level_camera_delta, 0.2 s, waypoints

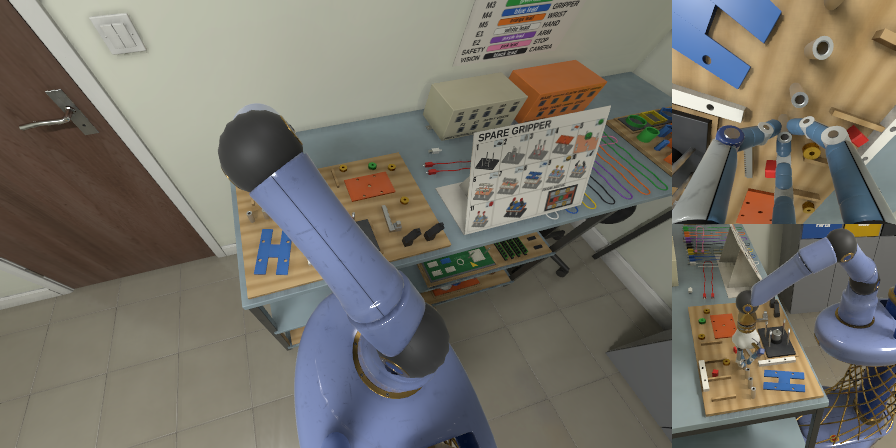R -127 675 507, 0 100 0, -9 0 100, 9, tips 0 -12 145, 11 6 146, -11 6 146. Base. Head -15 57. Camera 728, 0 84 54, 100 0 0

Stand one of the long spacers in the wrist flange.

R500497500500500500521t500527480i465481469m534481469 B500500500
